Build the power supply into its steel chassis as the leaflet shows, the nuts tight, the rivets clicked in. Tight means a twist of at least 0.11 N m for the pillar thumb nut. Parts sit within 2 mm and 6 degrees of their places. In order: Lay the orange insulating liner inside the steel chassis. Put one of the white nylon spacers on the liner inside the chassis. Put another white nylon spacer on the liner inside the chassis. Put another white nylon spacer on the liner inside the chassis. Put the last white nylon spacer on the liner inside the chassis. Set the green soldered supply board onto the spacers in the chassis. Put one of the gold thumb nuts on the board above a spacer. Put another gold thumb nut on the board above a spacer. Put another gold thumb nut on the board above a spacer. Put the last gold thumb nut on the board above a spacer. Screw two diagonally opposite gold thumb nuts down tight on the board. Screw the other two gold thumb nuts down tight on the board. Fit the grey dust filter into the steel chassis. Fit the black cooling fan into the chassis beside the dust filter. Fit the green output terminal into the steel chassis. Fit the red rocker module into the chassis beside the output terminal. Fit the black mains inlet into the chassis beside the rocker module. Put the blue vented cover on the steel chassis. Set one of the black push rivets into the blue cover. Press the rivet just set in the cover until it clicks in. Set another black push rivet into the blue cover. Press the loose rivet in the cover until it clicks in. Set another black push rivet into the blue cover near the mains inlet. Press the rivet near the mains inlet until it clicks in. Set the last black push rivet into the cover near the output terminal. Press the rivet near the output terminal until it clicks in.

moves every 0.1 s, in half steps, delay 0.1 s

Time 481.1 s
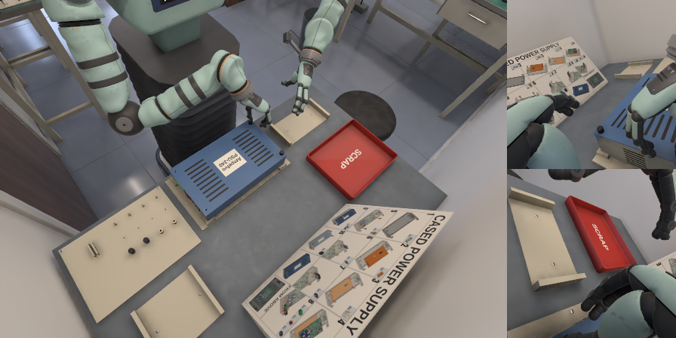C561 R520659383500600500594501466025t512520605i517557605m504557605e432637364 L541642391455586477486518597081t513531588i518390590m503389591e585569478

R496518499
R496520499t501502500
hold
hold
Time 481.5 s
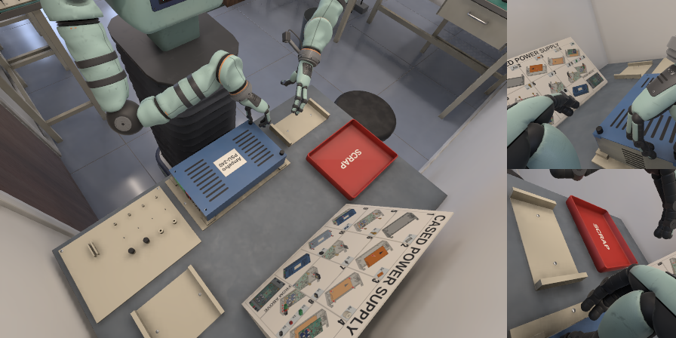C561 R519659383499600501594501466022t512522604i517557605m504557605e432637364 L541642391455586477486518597081t513531588i518390590m503389591e585569477

hold
R500502498t501500500m500499499
R496486493t501504499i500497499m500498499
R480474473497500496500t501509498i500494499m500496499e479492478
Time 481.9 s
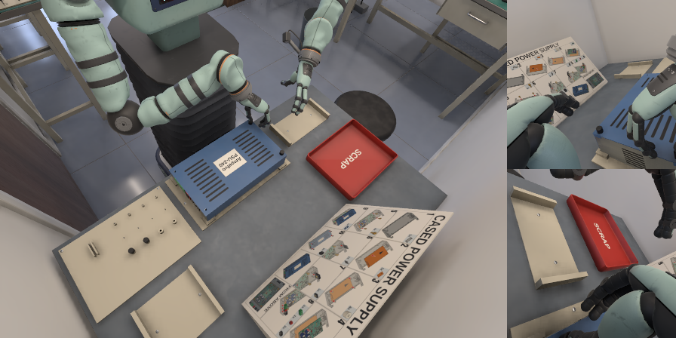C561 R520659383499600501594501466021t513523604i517557605m504556605e432637364 L541643391455586477486518597081t513531588i518390590m503389591e585569477

R458470451t501512497i500492498m500496499e456488462
R440480437499500496500t500497501i500502501m500502501e434484456
R432492426m500503501
R431496422
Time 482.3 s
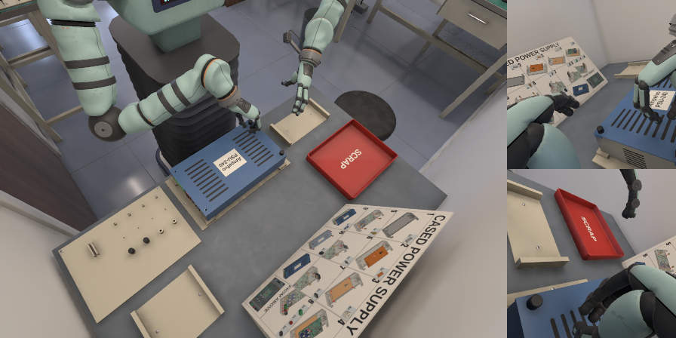C561 R508655369501600500594499466016t513526603i517554605m504555605e418634355 L541642391455586477486518597081t513531588i518390590m503389591e585569478

R435498421498500498500
R435500421
R433498422
R433498422500500498500
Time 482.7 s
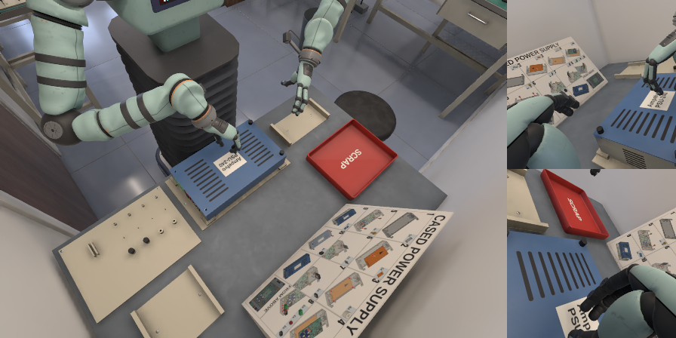C561 R496655354502600499594498466021t513523604i517556605m504556605e404628349 L541642390455586477486518597081t513531588i518390590m503389591e585569478

R433498422
R433498422
R436498423500500498500
R436498423
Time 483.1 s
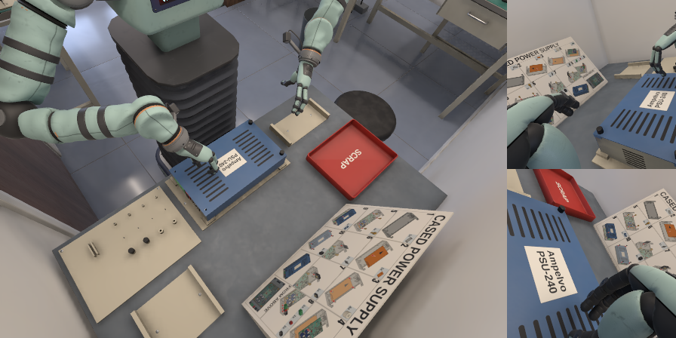C561 R479655334504600499594496466021t513522604i517556605m504556605e382612345 L541642390455586477486518597081t513531588i518390590m503389591e585569478

R434498424
R434498424498502498500
R435498421
R436498423500500498500
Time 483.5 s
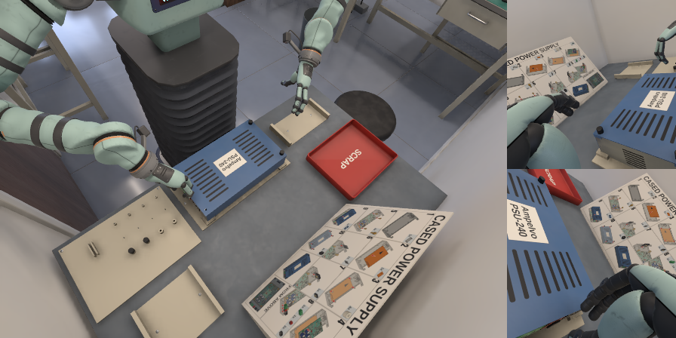C561 R465655317505600498594495466021t513522604i517556605m504556605e371599344 L541642390455586477486518597081t513531588i518390590m503389591e585569478

R434498424
R433498422498500498500
R438500427e490482502
R450518443
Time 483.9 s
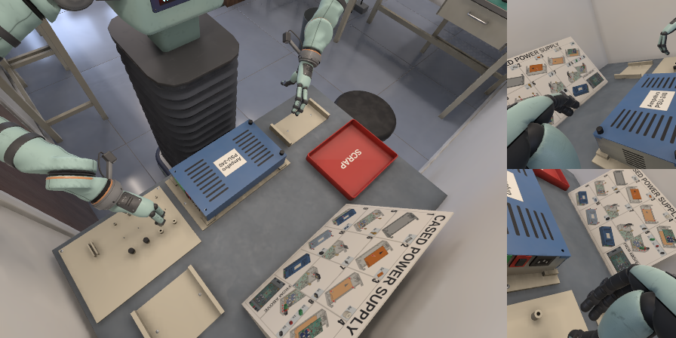C561 R452655301506600498594493466021t513522604i517556605m504556605e367590344 L541642390455586477486518597081t513531588i518390590m503389591e585569478

R465538460
R482546481
R495542497
R501524504
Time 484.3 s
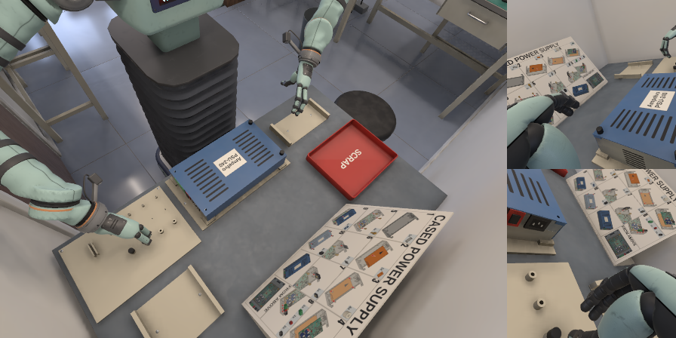C561 R445664294506600498594493466021t513522604i517556605m504556605e368595345 L541642390455586478486518597081t513531588i518390590m503389591e585569478

R501506504
hold
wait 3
R500496502
hold
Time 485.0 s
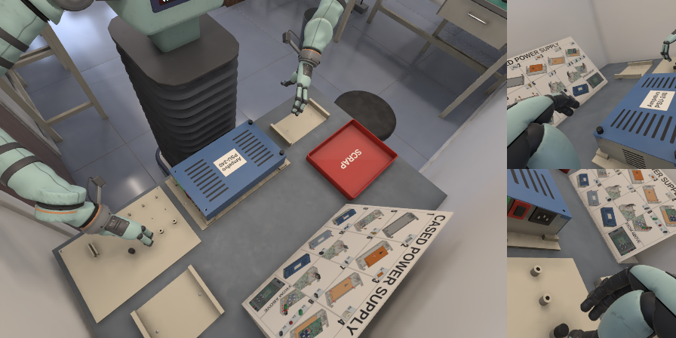C561 R446666294506600498594493466021t513522604i517556605m504556605e369598345 L541642390455586477486518597081t513531588i518390590m503389591e585569478

hold
R503516504
R503536504500500498500
R500536500
R498530500
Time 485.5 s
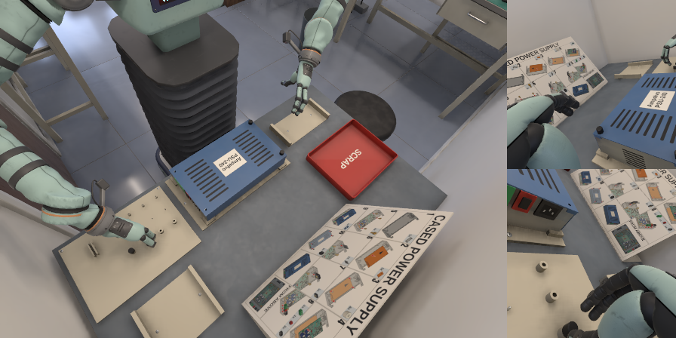C561 R446671294507600498594493466021t513522604i517556605m504556605e370601346 L541642390455586477486518597081t513531588i518390590m503389591e585569478

R500516502
hold
hold
Rt500502500i500497500m500497500
Rt500504500i500495500m500495500
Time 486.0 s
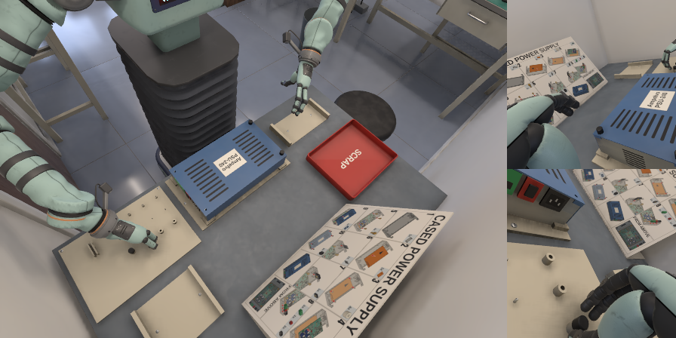C561 R446675294507600498594493466021t513522604i517556605m504556605e371604347 L541642390455586477486518597081t513531588i518390590m503389591e585569478

hold
Rt500504500i500495500m500495500
Rt500503500i500495500m500495500
Rt500499500i500495500m500495500
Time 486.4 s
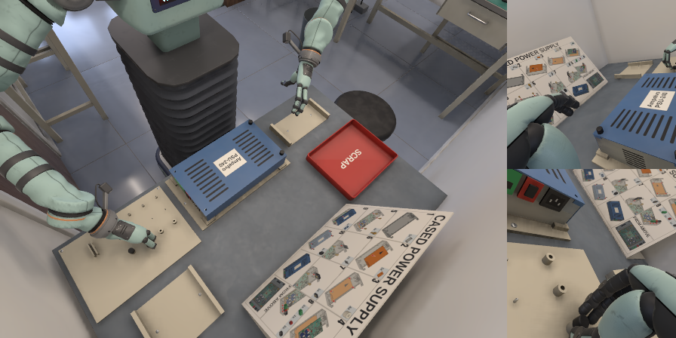C561 R446675294507600497594493466012t513526604i517551605m504551605e371604347 L541642390455586477486518597081t513531588i518390590m503389591e585569478

Rm500495500
Ri500500499m500495500
Rm500495500
Rt500505499i500496499m500500499
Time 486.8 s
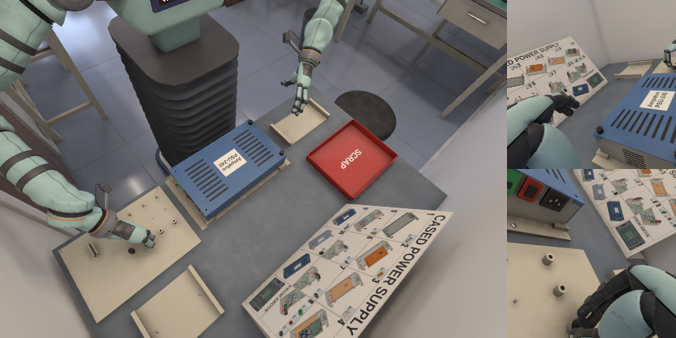C561 R446675294507600497594493466010t513524604i517548605m504545606e371604347 L541642390455586477486518597081t513531588i518390590m503389591e585569478

Rt500510498i500493499m500500499
Rt500507499i500494499m500501499
Rt501507498m500499499
Rt501508498i500494498m500497499
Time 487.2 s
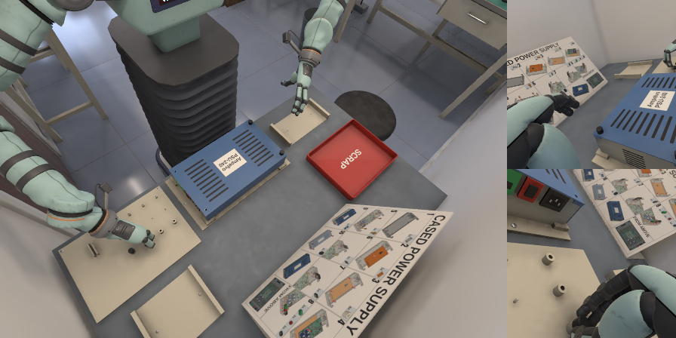C561 R446675294507600497594493466008t512526604i518547606m503546605e371604347 L541642390455586477486518597081t513531588i518390590m503389591e585569478

Ri500493498
Rt501509498
Ri499492497
hold
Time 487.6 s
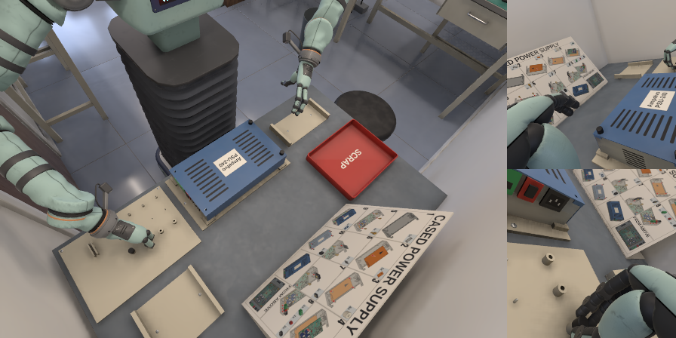C561 R446675294507600497594493466007t512526604i518547606m503545605e371604347 L541642390455586477486518597081t513531588i518390590m503389591e585569478

R498492502
R498470502t503510497
R500446502
R503434504
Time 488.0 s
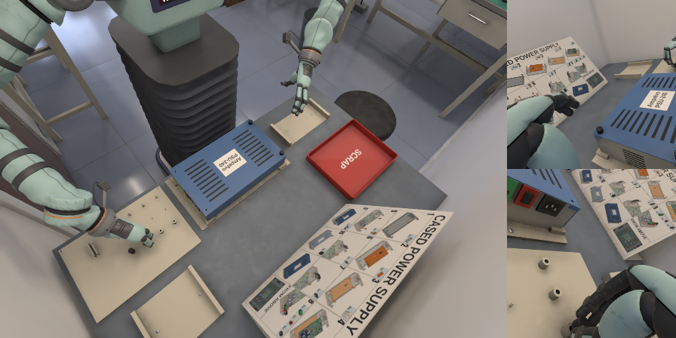C561 R446669294507600497594493466006t512526604i518546605m503545605e370600346 L541642390455586478486518597081t513531588i518390590m503389591e585569478

R509434506
R530444516
R555458528
R572476534
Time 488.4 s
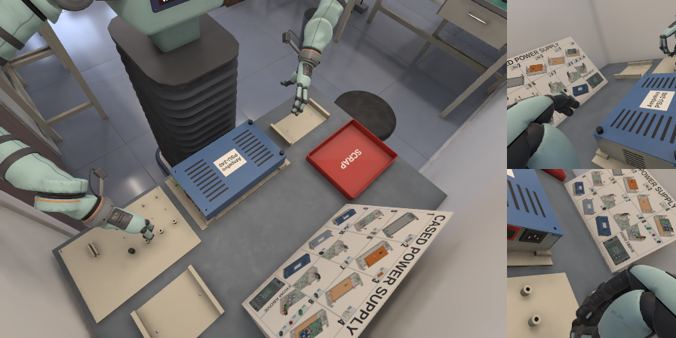C561 R453657297507600497594493466006t512527604i518547605m503545605e369593343 L541642390455586477486518597081t513531588i518390590m503389591e585569478

R581490539t503511497i499491497m500497499
R586494542t502510497i499492497
R586496542m500498499
R586496542
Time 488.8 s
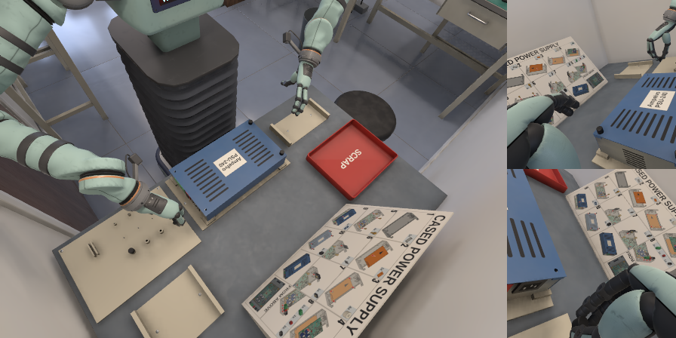C561 R472656305507600497594493466006t513526604i518547606m503544605e379601339 L541643390455586478486518597081t513531588i518390590m503389591e585569478

R579498539
R555508528
R528518517
R510512508
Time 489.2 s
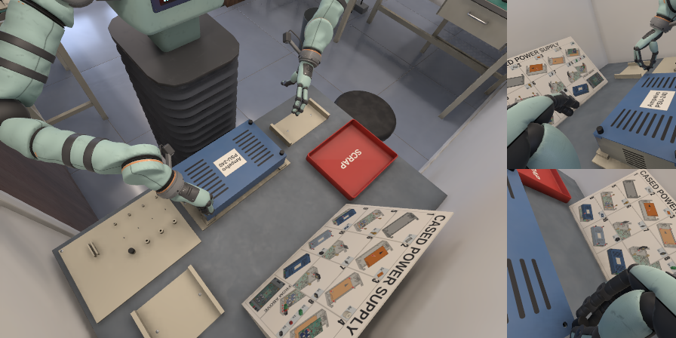C561 R484658311507600497594493466006t512526604i518547606m503544605e388607338 L541643390455586477486518597081t513531588i518390590m503389591e585569478

hold
hold
hold
hold
hold
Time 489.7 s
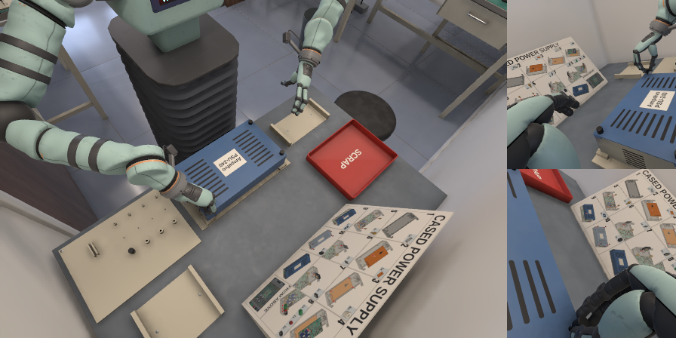C561 R485659311507600497594493466006t512526604i518547606m503544605e389609338 L541642390455586477486518597081t513531588i518390590m503389591e585569478

hold
R498498500
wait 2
Rt503510498
hold
R498498502502500500500
R498498502504500497500
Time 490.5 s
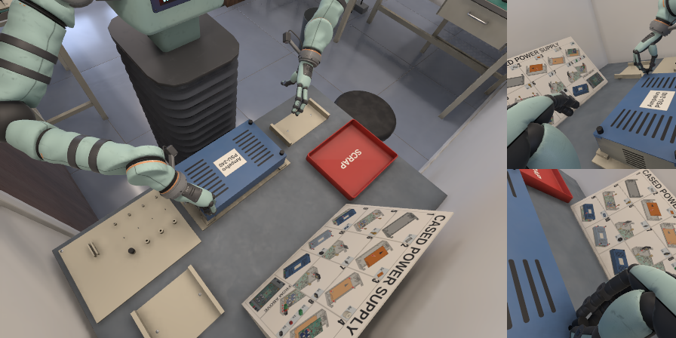C561 R485659311507600498594493466006t513526605i518546606m503544605e389609338 L541642390455586477486518597081t513531588i518390590m503389591e585569478

R500500502504500497500
R500506502
R498506502
R498502502t503510497m501499500
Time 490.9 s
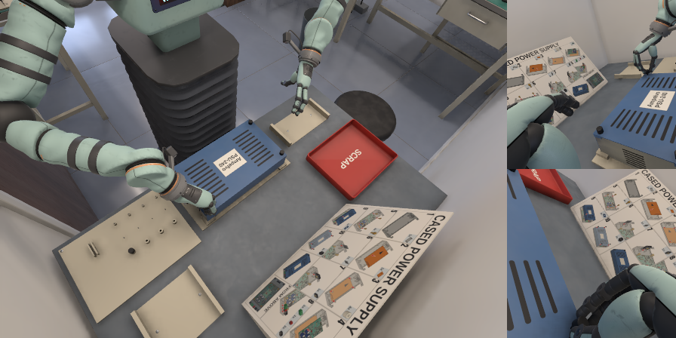C561 R485660311508600500594492466006t513526605i518547606m503544605e389609338 L541642390455586477486518597081t513531588i518390590m503389591e585569478

hold
hold
hold
R498498502t501505499i500495499m500499500
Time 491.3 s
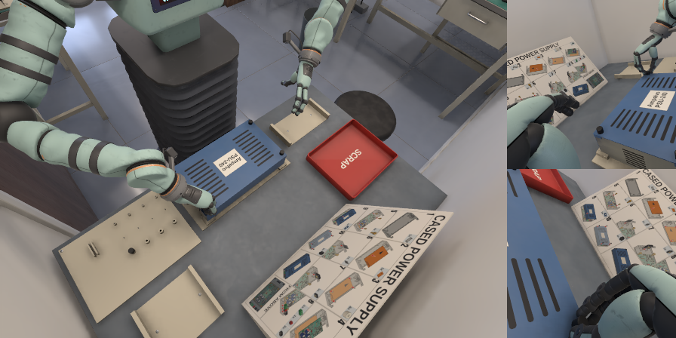C561 R485661311508600500594492466007t513527605i518547606m504545606e389610339 L541642390455586477486518597081t513531588i518390590m503389591e585569478

Rt499500500i500499500m499500500
R498498502500498498500t500499500i500501500m500501500
Rt500498500i500501500m500502500
R498498502500498500500t501498500i500502500m500503500
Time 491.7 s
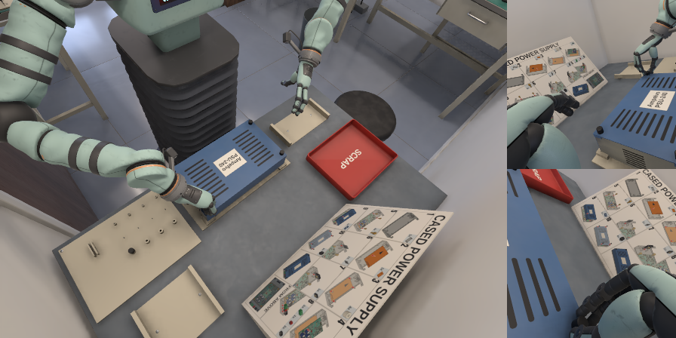C561 R485661312509600500594492466009t513525605i518548606m503546606e389610339 L541642390455586477486518597081t513531588i518390590m503389591e585569478

Rt501497500i500503500m500503500
Rt500494500i499509499m500512499
R500494500t500496499m500510499
R500482500500502500500t499499499i500506499
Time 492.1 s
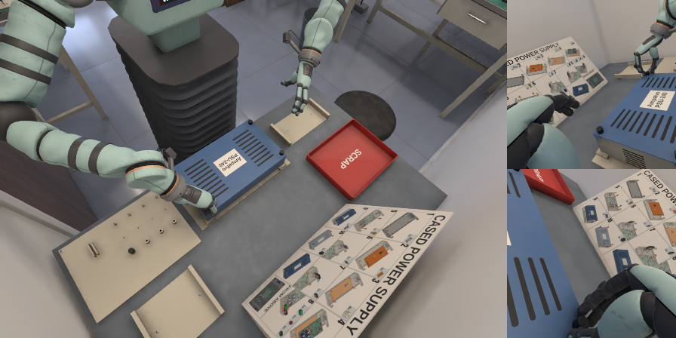C561 R485662312509600500594492467016t513522605i518551606m503550606e389610339 L541642390455586477486518597081t513531588i518390590m503389591e585569478

R502474500500502502500m500502500
R517482494500502510500
R531496492499500516500
R523504493500500512500
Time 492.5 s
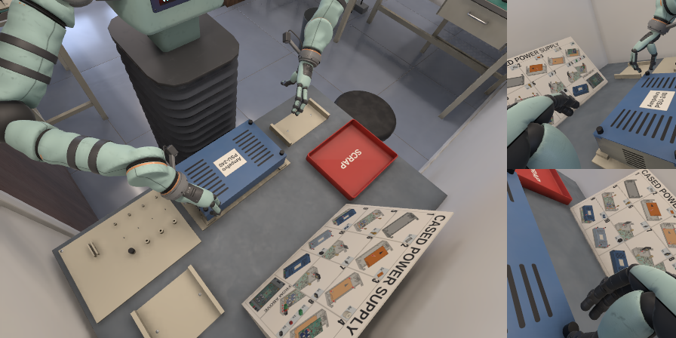C561 R486658311505600500594495466024t513521604i518557605m503557605e392608337 L541642390455586477486518597081t513531588i518390590m503389591e585569478

R508508498
R498510502
R495514503t500500501
R494518501
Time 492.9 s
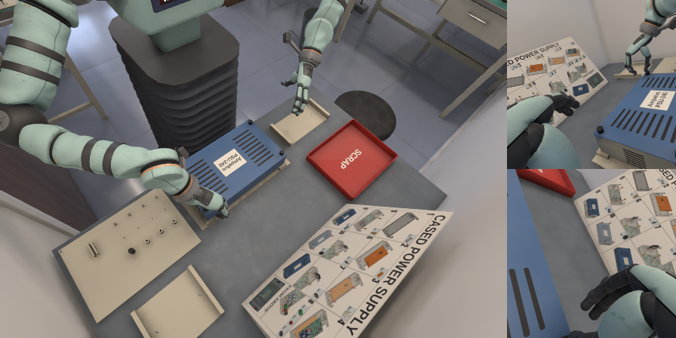C561 R489659310500600500594500466022t512522603i518557605m503557605e397608335 L541642391455586477486518597081t513531588i518390590m503389591e585569478

R496520501
hold
Rt501496502
Rt501495502
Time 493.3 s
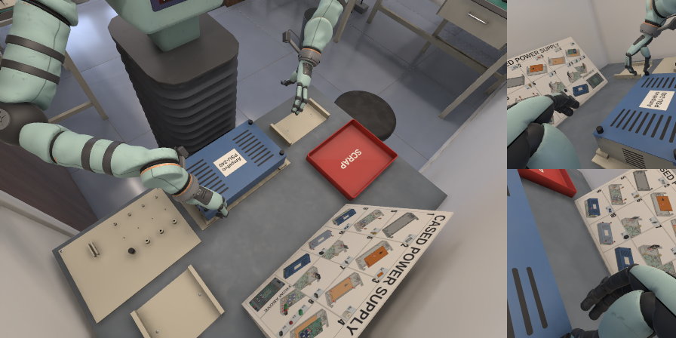C561 R489659310500600500594501466020t512524604i518557605m503557605e397608335 L541642391455586477486518597081t513531588i518390590m503389591e585569477

hold
Rt502495502
R494522501t502494501
hold
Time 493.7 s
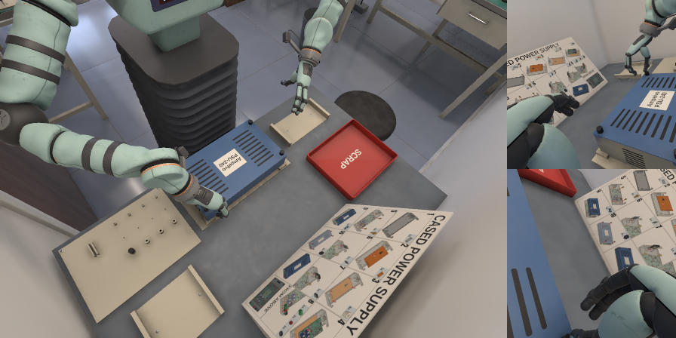C561 R489659310499600500594501466021t512524604i518557605m503557605e397608335 L541642391455586477486518597081t513531588i518390590m503389591e585569477

R496524499t502493501
R500524498t502493502
R498524500t502493502
R494526501
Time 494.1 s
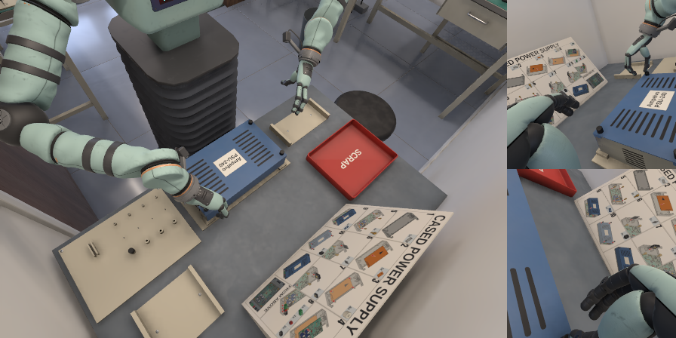C561 R490659310499600500594501466023t512522604i518557605m503557605e397608335 L541642391455586477486518597081t513531588i518390590m503389591e585569477

R492526502t502494502
hold
hold
R496506501t501497501i500499500m500499500
R492488500t501502500i500498500
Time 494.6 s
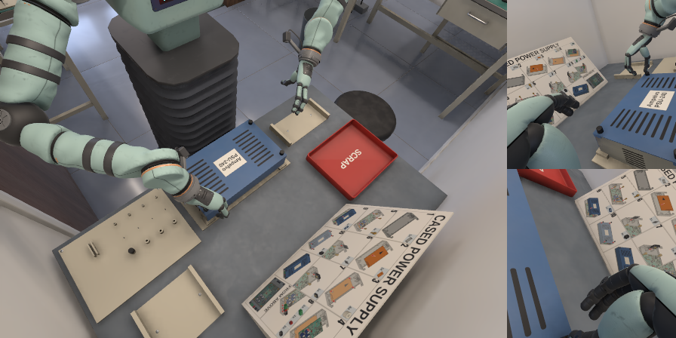C561 R489659310499600500594501466022t512522604i518557605m503557605e397608335 L541642391455586477486518597081t513531588i518390590m503389591e585569477

R469476488497500496500t501507498i500495499m500497499
R440470477497500495500t500501500i500500501m500500501
R421478471i500501500m500501500e435470513
R412490467499500496500
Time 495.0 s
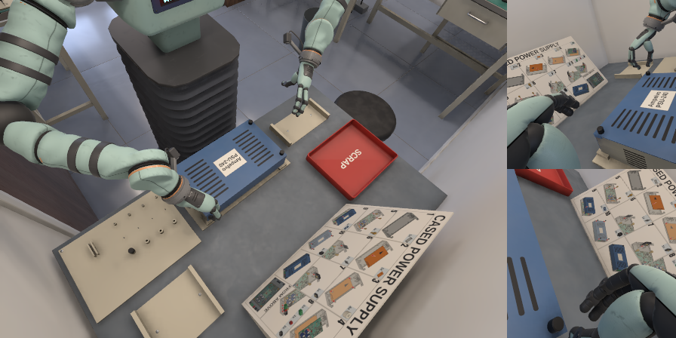C561 R481655306501600499594499466018t513525604i518555605m503556605e387603336 L541642390455586478486518597081t513531588i518390590m503389591e585569478

R409496461499500496500i500501500
R410498459499500496500
R410500459
R409500461500500498500
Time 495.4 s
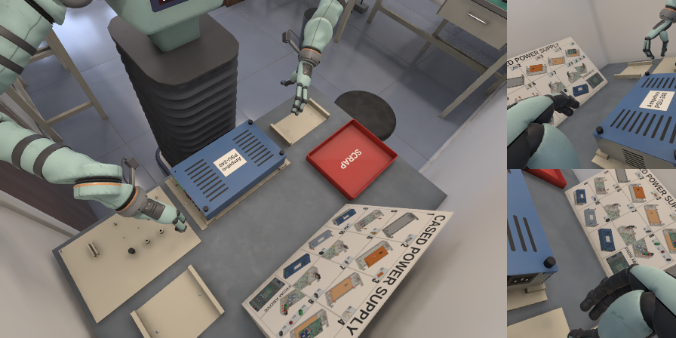C561 R461655297504600499594496466022t513523605i518557605m503557605e374594340 L541642390455586477486518597081t513531588i518390590m503389591e585569478

R409498463497500496500
R413500464497500496500
R433520473
R456540482
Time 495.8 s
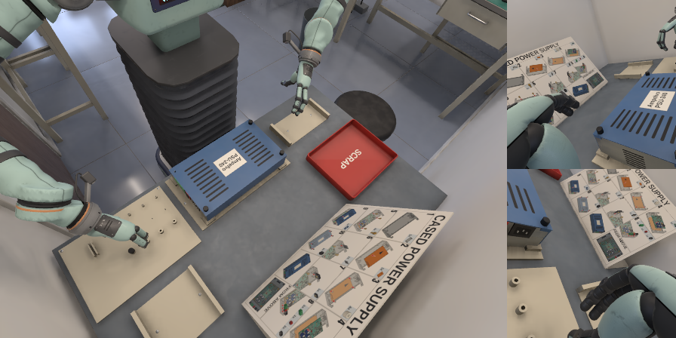C561 R444655290506600498594493466022t513523605i518557605m503557605e367591344 L541642390455586477486518597081t513531588i518390590m503389591e585569478

R478546492
R496542499
R500524502
R501506504
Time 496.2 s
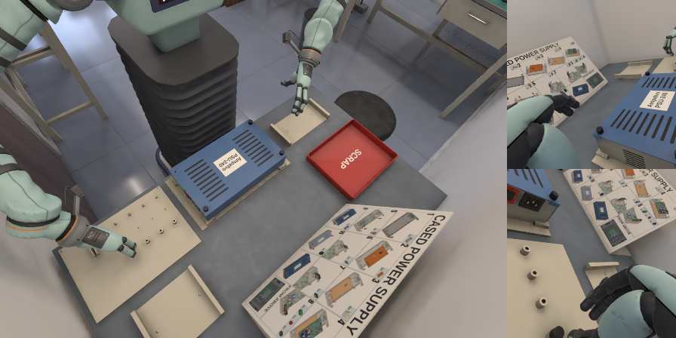C561 R438666287507600498594493466022t513523605i518557605m503557605e368598346 L541642390455586478486518597081t513531588i518390590m503389591e585569478

hold
hold
hold
hold
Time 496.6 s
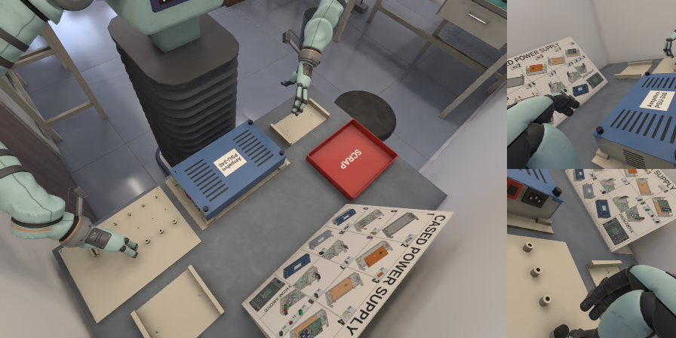C561 R438666287506600498594493466022t513523605i518557605m503557605e368598346 L541642390455586477486518597081t513531588i518390590m503389591e585569478

R500516502
R500536502500500498500
R500538502
R500530502
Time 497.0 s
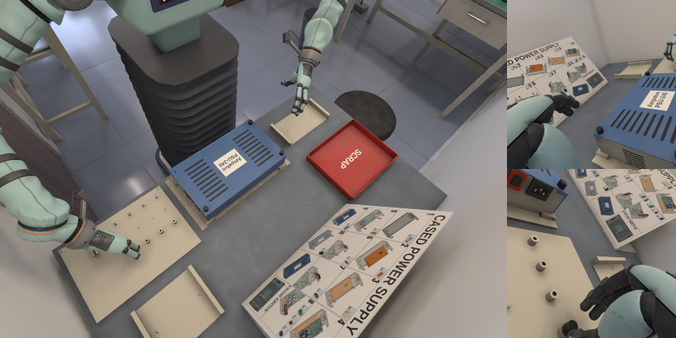C561 R438672287507600498594492466022t513523605i518557605m503557605e370603347 L541642390455586478486518597081t513531588i518390590m503389591e585569478

R500516502
R498502502498500500500
hold
hold
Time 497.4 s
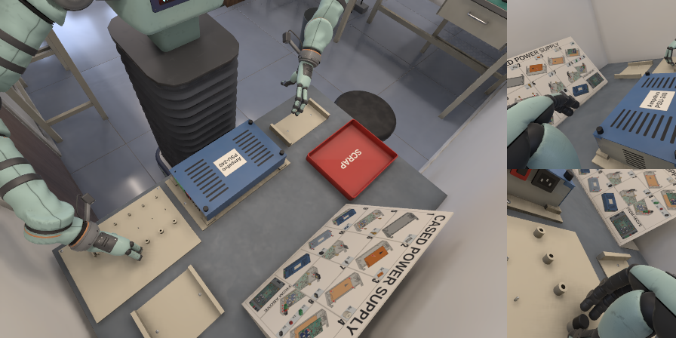C561 R438675287507600497594492466022t513523605i518557605m503557605e371605348 L541642390455586477486518597081t513531588i518390590m503389591e585569478

Rt500504500i500497500m500498500
Rt500506500i500495500m500496500
Ri500495500m500496500
Rt500506500i500495500m500495500
Rt500502500i500495500m500495500
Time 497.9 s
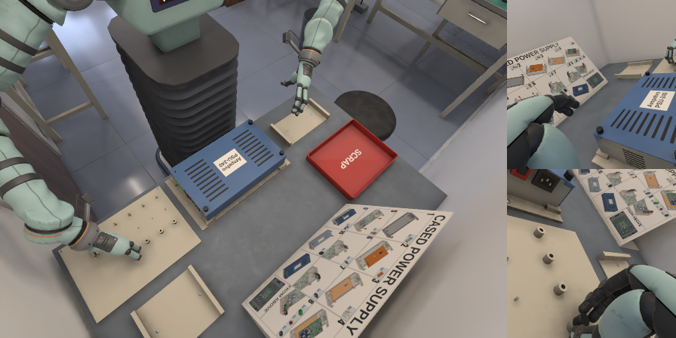C561 R438675287507600497594492466013t513527605i518552605m503554605e371605348 L541642390455586477486518597081t513531588i518390590m503389591e585569478

Rt500500499i500494500
Rt500500499i500499499m500495500
Rm500495500
Rm500495500
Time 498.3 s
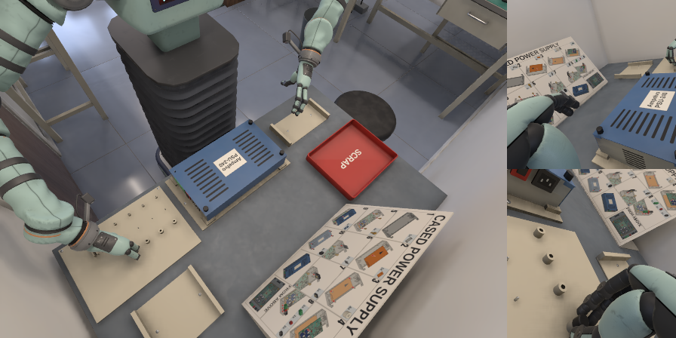C561 R438675287507600497594492466010t513526605i518550606m503548605e371605348 L541642390455586477486518597081t513531588i518390590m503389591e585569478

Rt500501500m500495500
Rt500503500i499499500m500500499
Rt500508498i499496499m500499499
Rt501509497
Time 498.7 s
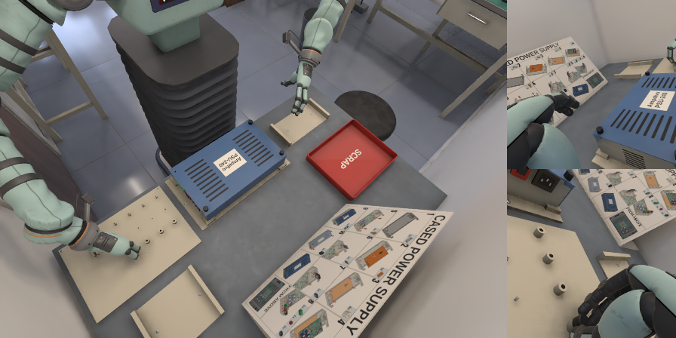C561 R438675287507600497594492466009t513527605i518550605m503545605e371605348 L541642390455586477486518597081t513531588i518390590m503389591e585569478

Rt501509497i500495498m500498499
Ri500494498
Rm500497498
Rt500508498
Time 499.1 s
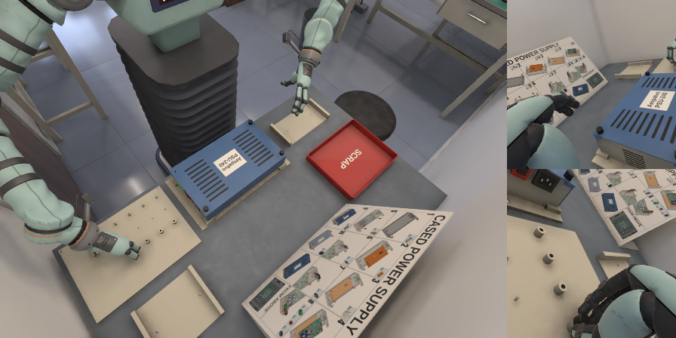C561 R438675287507600497594492466006t513529604i518550605m503546605e371605348 L541642390455586477486518597081t513531588i518390590m503389591e585569478

hold
R500492502
R500468502
R501442504
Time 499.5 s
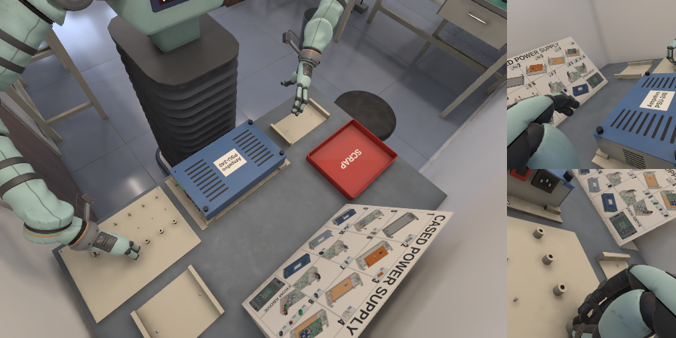C561 R438674287507600497594492466006t512529604i518550605m503545604e371605347 L541642390455586478486518597081t513531588i518390590m503389591e585569478

R502432508
R505434513t501510497i499493498m501498500
R516446538t501511496i499492497
R527460564t501513496i499491497m500497499
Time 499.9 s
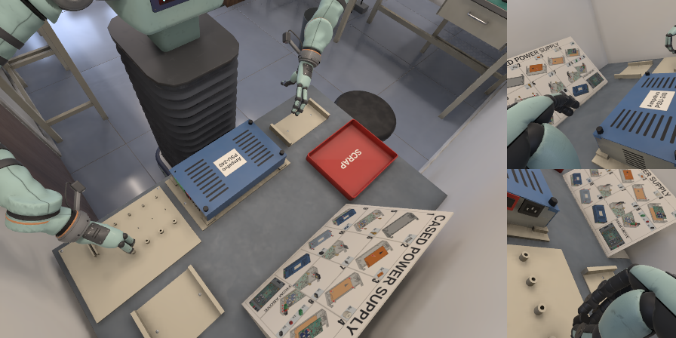C561 R439660289507600497594492466006t512529604i517550605m503545605e367595346 L541642390455586477486518597081t513531588i518390590m503389591e585569478

R535476581t501512496i500491497
R539492590t501512496i500490497m500496498
R540498596
R542498596e493526516
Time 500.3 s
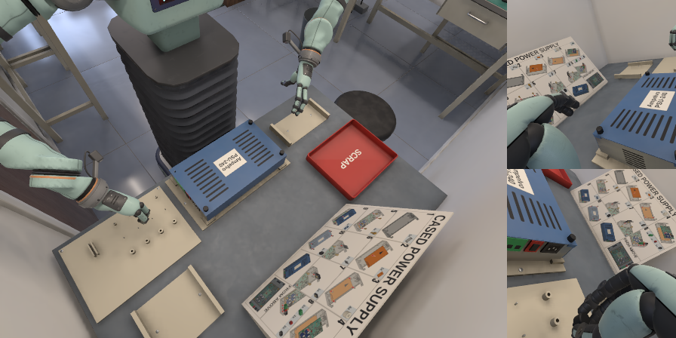C561 R447657307507600497594493466005t512529604i518550605m503544605e362587347 L541642390455586477486518597081t513531588i518390590m503389591e585569478

R541498594e496548521
R539498592502500500500e500554522
R539498592e507560523
R536498587
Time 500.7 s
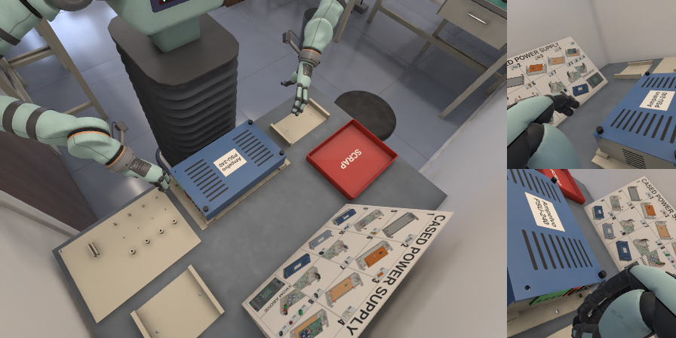C561 R457657330507600497594493466005t512529604i518550605m503544605e362599353 L541642390455586477486518597081t513531588i518390590m503389591e585569478

R527508562
R515516536
R505512515t502510497i499491497m500499500
Rt502508498i499493498
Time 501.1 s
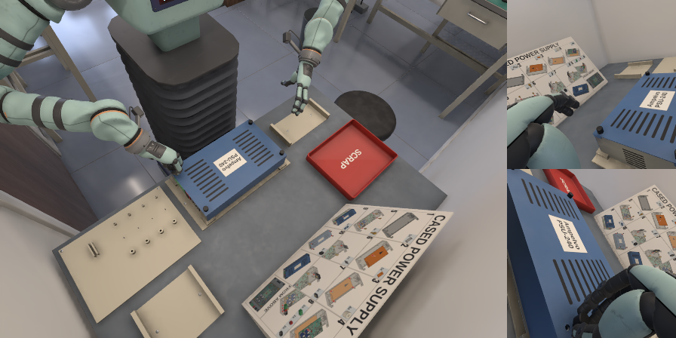C561 R461659339507600497594493466005t512529604i518550605m503544605e364607357 L541642390455586477486518597081t513531588i518390590m503389591e585569478

hold
Ri499492497
hold
R498498502500500498500
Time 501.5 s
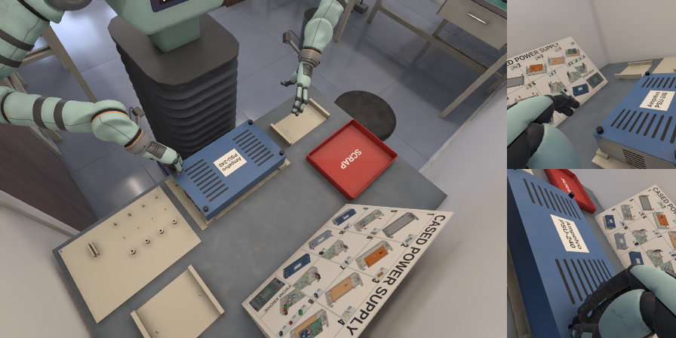C561 R461659339507600498594493466006t513529604i517550605m503544605e364607357 L541642390455586477486518597081t513531588i518390590m503389591e585569478

R496502503499500496500
R496506503499500496500
R496508503
R498506502
